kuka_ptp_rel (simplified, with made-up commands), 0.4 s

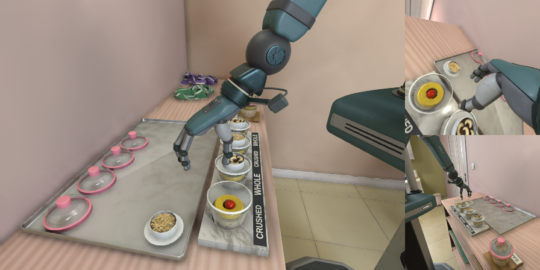R joints -79 25 127 -9 0, 140 483 119, 0 0 -100, 19 98 0, 65, tips 15 6 124, 22 87 125, 4 87 125. Torso joints 699. Base. Camera -215 596 375, 85 -25 -46, -30 -95 -2

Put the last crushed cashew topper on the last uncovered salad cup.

PTP_REL {A1 -4.67, A2 10.16, A3 -15.05, A4 4.80, A5 -0.01}
GRIP(65.6)
